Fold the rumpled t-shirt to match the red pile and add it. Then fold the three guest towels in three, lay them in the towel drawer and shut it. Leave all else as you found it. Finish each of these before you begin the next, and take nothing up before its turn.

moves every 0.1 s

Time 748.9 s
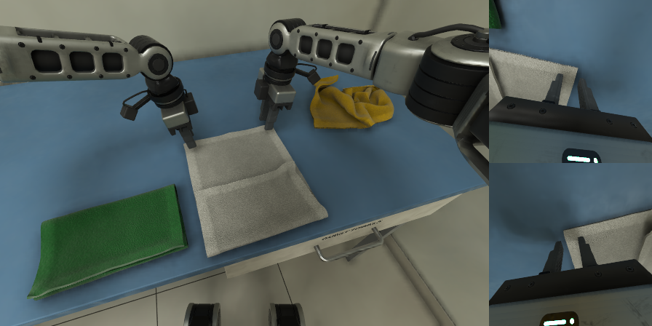C553 R513604363487599495533500406030e562536308 L465604347513599504467500594030e409526296 E500552

R499508503 L499508503
R500507501 L500507500
R500507500 L500507500
hold
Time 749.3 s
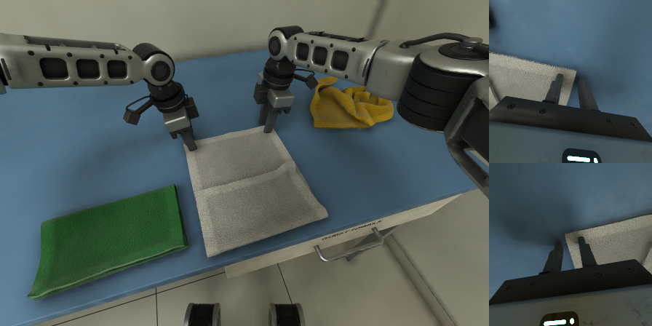C553 R513607364487599495533500406030e560539308 L465607347513599505467500594030e410528297 E500552

hold
hold
R501501499500501500495 L500502499500500500495
R501501497500501500489 L501501497500500500489
R501501497500500500500 L501501496
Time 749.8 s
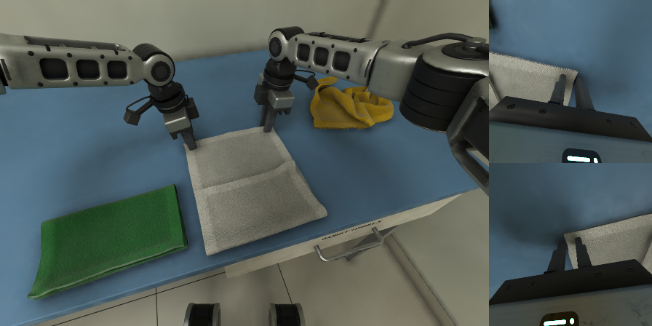C553 R513607363487599496532500405019e561538308 L465607347513599504467500594019e410528297 E500552

R501501497500500500494 L500502497500500500494
R501501497500500500500 L500501497
R501501497500500500495 L501502496500500501495
R501501497 L501502496
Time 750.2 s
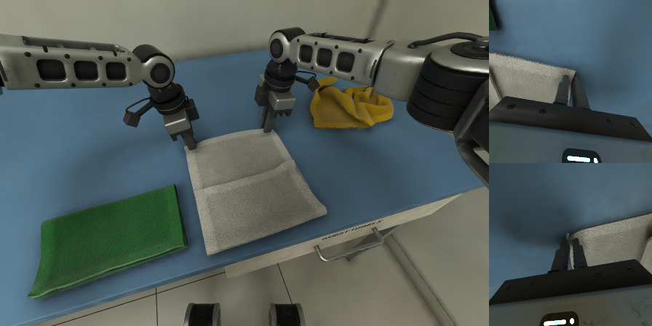C553 R514606362487599496532500405010e563538308 L466607346513599505467500594009e409528297 E500552

L501502496
R501501499
hold
hold
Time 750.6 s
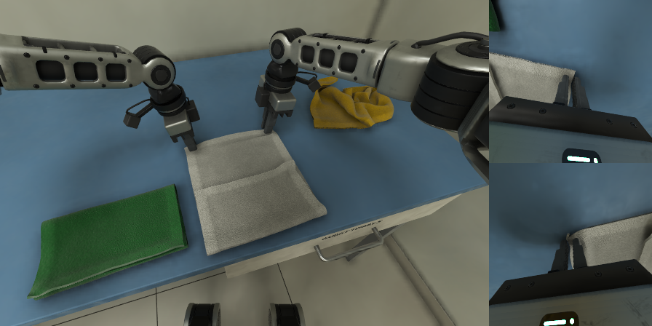C553 R514606361487599496532500405010e564538308 L466607345513599505467499594009e409527296 E500552

R500501500500500500497 L500502499499500500497
R500501500500500500497 L500501499499500500504
hold
hold
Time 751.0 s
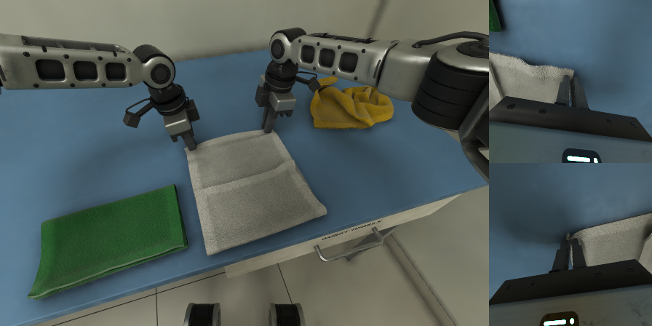C552 R514606361487599496532500405008e564538308 L466606345513599505467500594006e409527296 E500552

L501502499500500500490
R500501499
hold
hold
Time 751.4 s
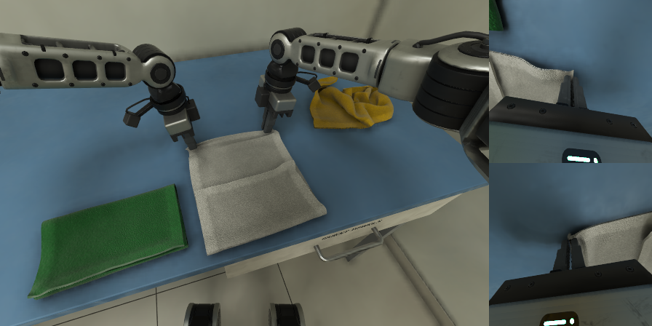C552 R514606361487599496532500405006e565538308 L466606345513599505467500594003e409527297 E500552

hold
R501501501500500500495
hold
hold
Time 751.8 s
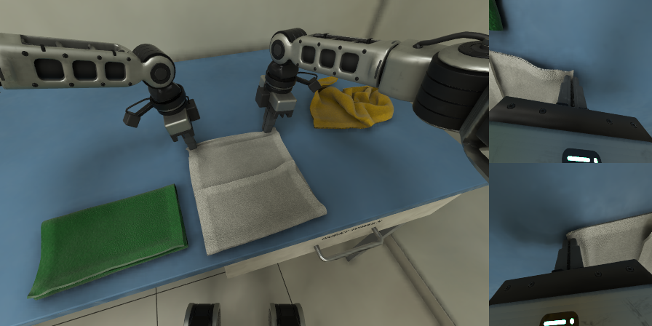C552 R514606361487599496532500405002e565538308 L466606345513599505467500594003e409527296 E500552

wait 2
R500499500 L499503499
R500495498 L500498498
R501490497 L501493496
R502486496 L501488495e499490499
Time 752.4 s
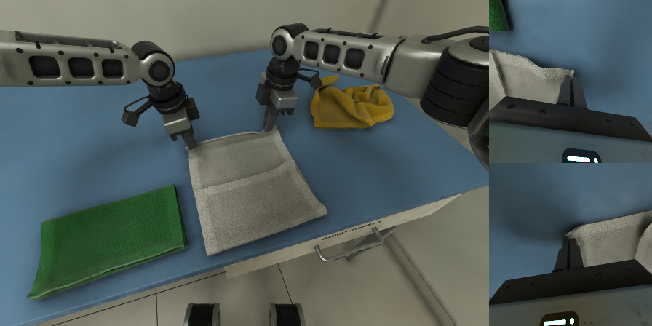C553 R514603360487599496532501405002e567537307 L467604343513599505467500594003e408526296 E500552

R502487495 L501487495
R501493497 L501492497
hold
R500500500
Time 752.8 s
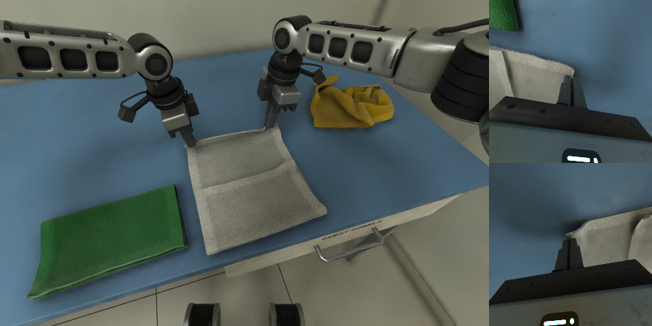C553 R515600359487599496532500405002e569535307 L467601342513599505467500594003e408523295 E500552

hold
hold
R502490496501500501500e509490499 L501490496502501500500
R503480492503500503500 L502479492504501499500
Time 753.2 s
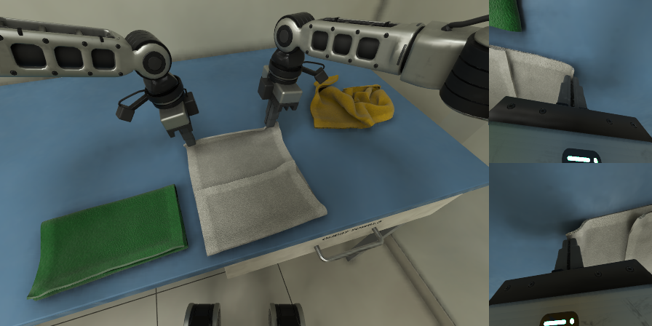C553 R515598357486599497532502405002e570533307 L467598341513599507468498595003e407522295 E500552

R504476490504500504500 L503475490505500499500
R504477489503500504500 L504477489505500499500
R506476484502500502500 L505477484504500500500
R507476478502500501500 L506476478502500501500
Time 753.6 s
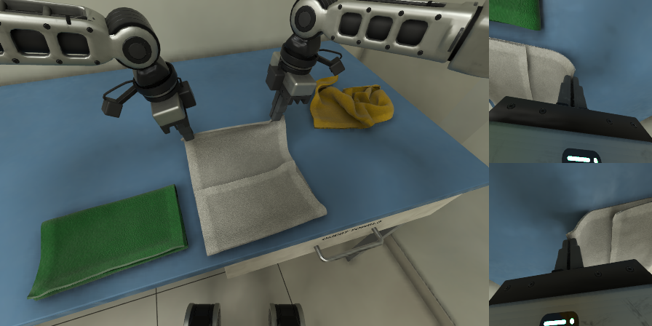C553 R518587351481598502532508406002e582528304 L469587335514598514468492594003e402517291 E500552

R508476475502500501500 L508476475502500501500
R509477474 L509478475
R509483473501500500500e521488488 L509484473e499486495
R509490472e519489488 L509490471
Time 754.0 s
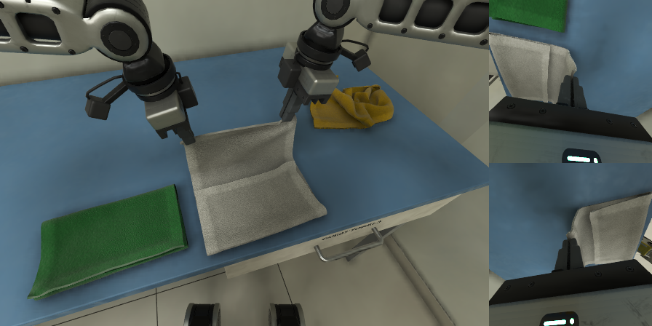C553 R522578339480598505532511406002e592522299 L474579323513598515468490594003e401510288 E500552

R510493471 L509493471
R510494471 L509494471
R510500470498499500500 L510500470
R510507469497499501500 L511507468499501498500
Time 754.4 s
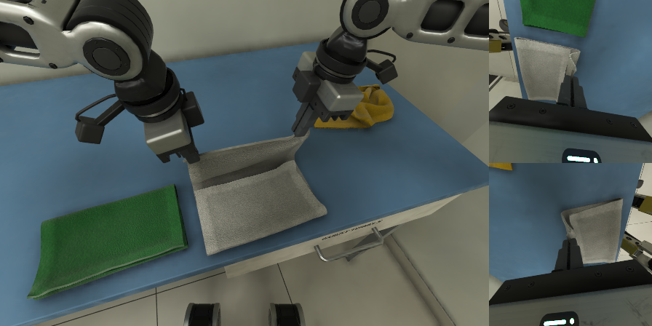C553 R526577326480598503533510406002e601520293 L478577310514598515468490594003e401508288 E500552

R511511468496500502500 L510510468498501497500
R510511469496500501500 L509511469498500497500e503501503
R509515472496500501500 L509516472497500497500e505504505
R508521476495500501500 L508520476497500497500e504511507
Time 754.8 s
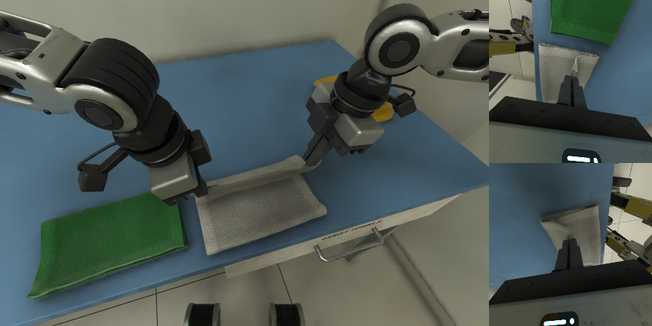C553 R531583313478597498532505405002e609524287 L483584297518598512467495594003e403509289 E500552

R508523478495500501500 L507522478496500496500e504513506
R507522479495500500500 L507522479496500496500e504514507
R506521482495500499500 L506521481496500497500
R505520486496500499500 L504520485496500498500
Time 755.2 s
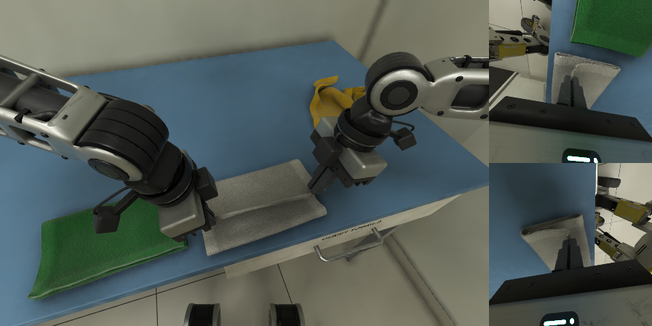C553 R534594305478597490532498405002e612529284 L486594288524597506467502594003e405516292 E500552

R504520487496500499500 L504520487495500499500
R504518488496500498500 L504518488496500499500
R503511493497500499500 L502511493498500499500
hold
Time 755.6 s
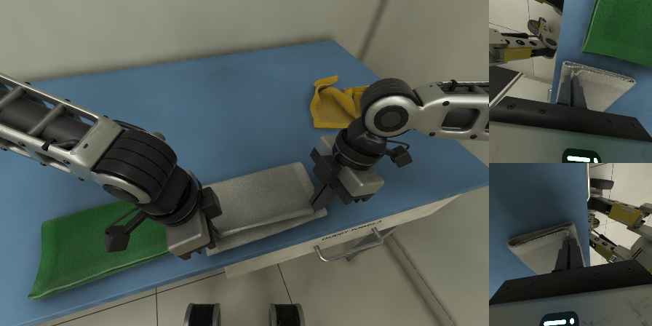C553 R535600301479597486532493406002e613532284 L487600284525597502467507594003e406522294 E500552

hold
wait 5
R501500500500499500500 L501501497499499500500
R501501499500498500510 L501502495499499500510
R501502498499499499507 L501501495499499500506
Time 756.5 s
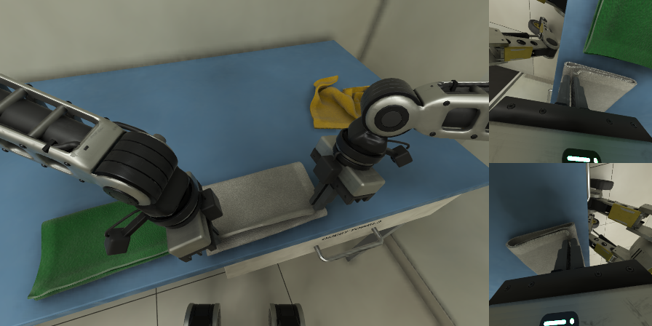C553 R535600301479597485534493406012e613532283 L487600283525597501467507594013e407523295 E500552

R501501497498499499503 L501500496498499499503
R501500496498500499500 L502500496498500499500
R501500495498500499500 L502500496498500499500
R502499492496500499500 L503500493496500499500
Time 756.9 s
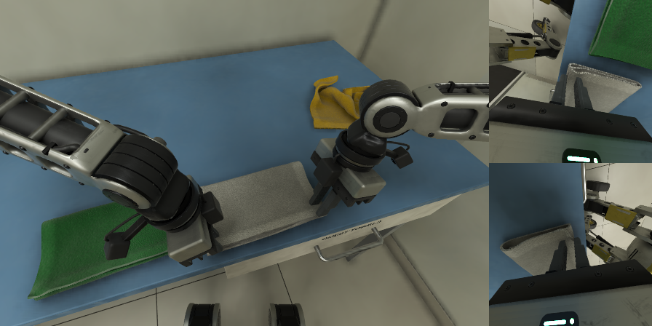C553 R536600299481597483534490406015e613532284 L488600281526596499466510594016e407523295 E500552

R504499489494500498500 L503499489494500498500
R504499488494500498500 L504499487494500498500
R503496489494500498507 L503496489495500498506
R500484499499501499500 L500484501498501500500
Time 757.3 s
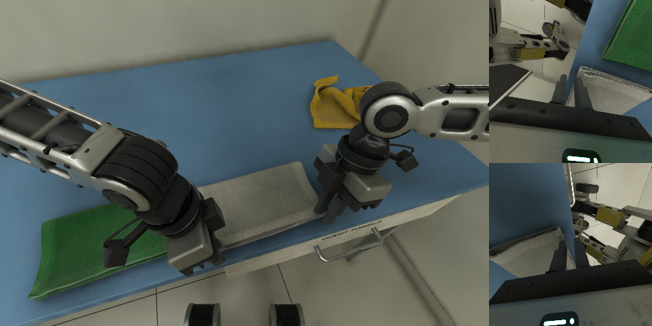C553 R538599294484595474533480408023e613532284 L490599276529595491466519592020e406524295 E500552

R497470511504502500505 L496471514503502502508
R495464515506502500500 L494465520505503503500
R495464516506502500506 L493464520505503504506
R494465516506502500500 L493464520505502504500
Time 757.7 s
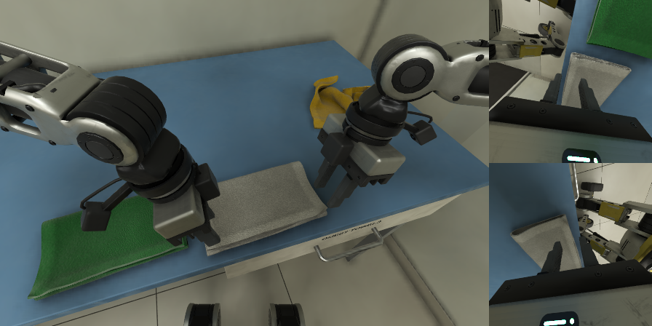C553 R536584300483597482530488406034e612526284 L487585284525597495469512594034e404514291 E500552

R495467515505501501500 L494467518505502503500
R497480509503501501500 L497480511
R499494503 L499494504
L500500501
